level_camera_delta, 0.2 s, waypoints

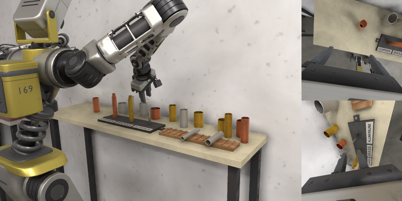R -30 247 1149, 5 82 57, -56 50 -66, 31. L -411 201 1409, 11 98 14, 78 0 -62, 110. Base. Camera 393, -1 22 97, 100 4 0

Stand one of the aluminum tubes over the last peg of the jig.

R518504478496487486500 B500500500
